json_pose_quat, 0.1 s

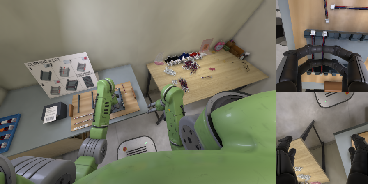R 281 -220 112, 10 -3 -100, 29 96 0, 126, tips 18 -79 144, 18 78 144, -18 78 144, -18 -78 144. L 427 78 47, 0 1 -100, 100 10 0, 0, tips 18 7 128, 18 -5 129, -18 -6 129, -18 8 132. Base. Camera 98 -19 708, 51 -13 -85, -25 -97 0
{"right": {"position": [0.281, -0.220, 0.112], "rotation": [0.049, 0.145, 0.988, -0.007], "gripper": 0.126, "thumb": [0.018, -0.079, 0.144], "index": [0.018, 0.078, 0.144], "middle": [-0.018, 0.078, 0.144], "ring": [-0.018, -0.078, 0.144]}, "left": {"position": [0.427, 0.078, 0.047], "rotation": [0.001, -0.672, -0.741, -0.003], "gripper": 0.000, "thumb": [0.018, 0.007, 0.128], "index": [0.018, -0.005, 0.129], "middle": [-0.018, -0.006, 0.129], "ring": [-0.018, 0.008, 0.132]}, "base": [0.000, 0.000, 0.000]}

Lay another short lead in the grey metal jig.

{"right": {"position": [0.282, -0.219, 0.112], "index": [0.018, 0.079, 0.144], "middle": [-0.018, 0.079, 0.144], "ring": [-0.018, -0.079, 0.144]}, "left": {"position": [0.427, 0.079, 0.046], "rotation": [0.000, -0.672, -0.740, -0.002], "thumb": [0.018, 0.009, 0.128], "index": [0.018, -0.007, 0.129], "middle": [-0.018, -0.008, 0.129], "ring": [-0.018, 0.010, 0.132]}}
